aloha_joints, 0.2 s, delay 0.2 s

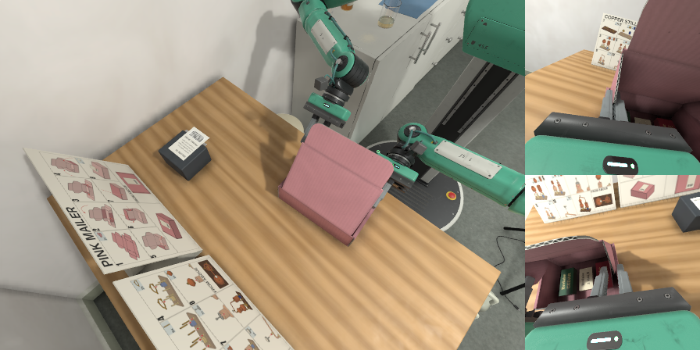R joints 26 60 -47 129 16 -66 64, 556 -282 160, 76 4 -65, 3 -100 -3, 18. L joints 59 7 -106 98 -20 -101 108, 577 -56 122, 98 10 -19, 10 -99 3, 2. Torso joints 709. Base. Camera 948 -46 770, -33 -37 -87, -68 73 -6
[1.035, 0.125, -1.854, 1.707, -0.341, -1.771, 1.884, 0.02, 0.451, 1.040, -0.827, 2.250, 0.279, -1.153, 1.109, 0.17, 0.709, 0.000, 0.000, 0.000]

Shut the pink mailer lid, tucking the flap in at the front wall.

[1.035, 0.126, -1.853, 1.705, -0.337, -1.768, 1.885, 0.00, 0.573, 1.228, -0.808, 2.259, 0.666, -1.050, 0.780, 0.27, 0.709, 0.000, 0.000, 0.000]
